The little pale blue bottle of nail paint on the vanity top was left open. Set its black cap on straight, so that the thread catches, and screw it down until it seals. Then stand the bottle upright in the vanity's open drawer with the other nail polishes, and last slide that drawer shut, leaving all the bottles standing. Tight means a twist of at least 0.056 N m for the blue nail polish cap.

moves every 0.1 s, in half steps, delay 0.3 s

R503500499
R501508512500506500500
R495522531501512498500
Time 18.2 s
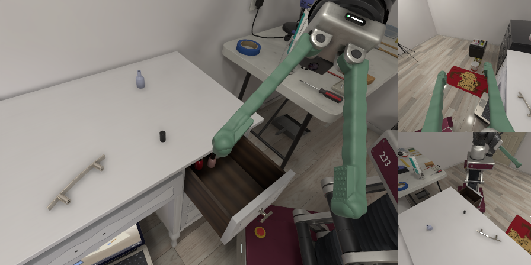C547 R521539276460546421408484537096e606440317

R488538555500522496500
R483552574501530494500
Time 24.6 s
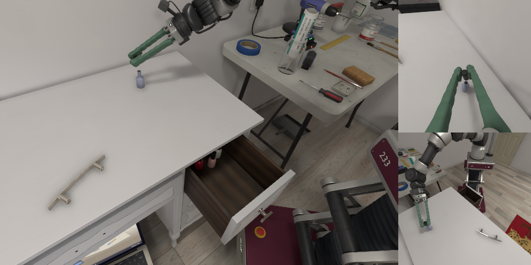C547 R458593409420558483464478591012e567508367

hold
R508502497510494503500
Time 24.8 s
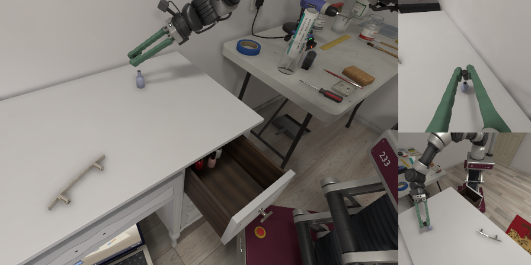C547 R458593409420558483465478591012e567508367

R512506495520488505500
R513510493528480507500e485540495
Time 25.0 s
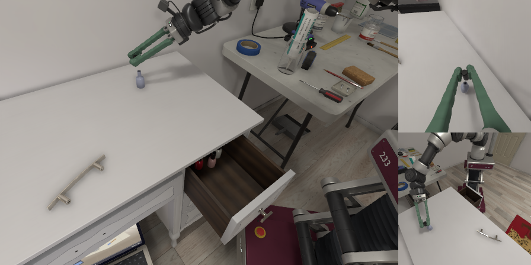C547 R458593409420558483465478591012e567508367

R516514490535474506500
R515516488537474507500
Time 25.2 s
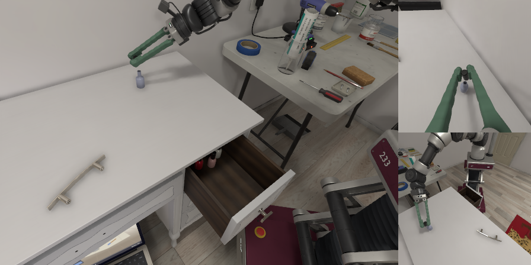C547 R458593409420558483462473589012e567508367

R514514489532478507500
R513508493524482505500
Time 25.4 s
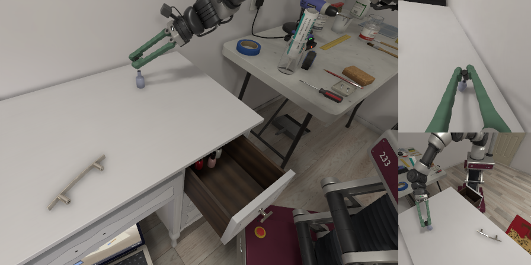C547 R459595408420557483456462581012e567508367

R511508496517488502500
R508508497510494503500
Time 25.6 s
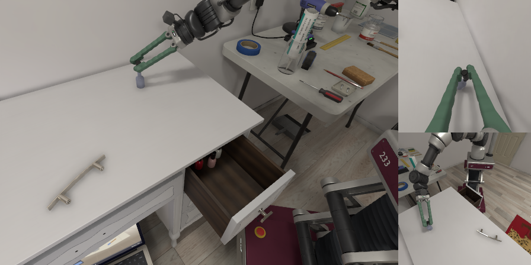C547 R460597407420557483450451571012e567508367

R506508496504498502500
R504504500
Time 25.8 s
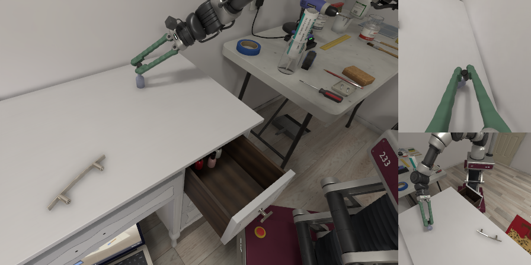C547 R461598406420558483447444564012e567508367

R504500502
R503498504494504499500
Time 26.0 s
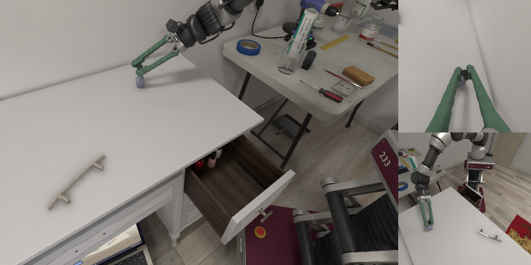C547 R461599406420557483446442561012e567508367

R502496505486510497500
R501496507471520495500
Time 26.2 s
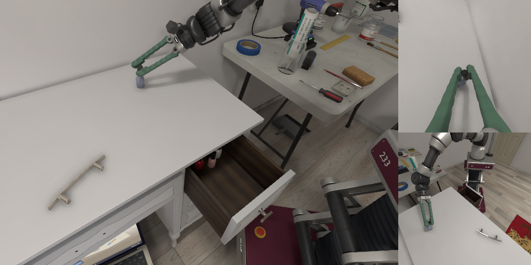C547 R461600406420558483446442561012e567509368

R499496506459530493500
R500496509449536490500
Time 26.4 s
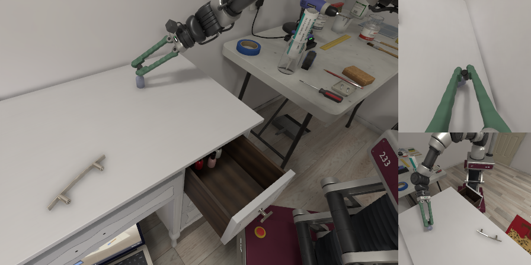C547 R461599407420558483447445564012e567509368

R502496510447538489500
R503498508454534490500
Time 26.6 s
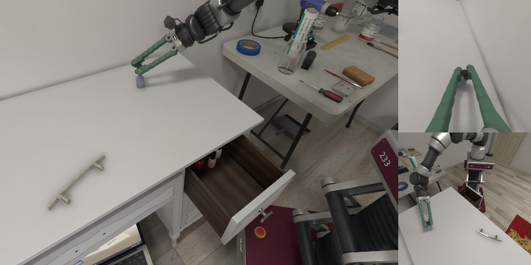C547 R460599408420558483451454575012e567510368

R504500506460530491500
R505502503471522495500
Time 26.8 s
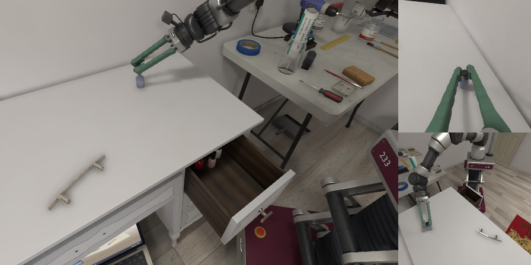C547 R460599409420558483461473588012e567511368

R505504498483512498500
hold
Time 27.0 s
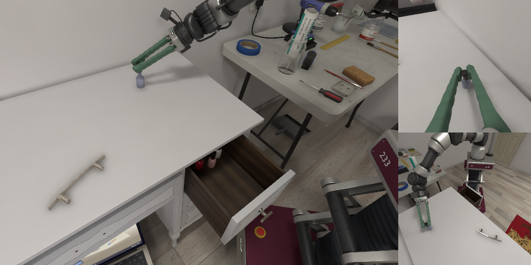C547 R459599410420558483472489595012e567512369

hold
hold
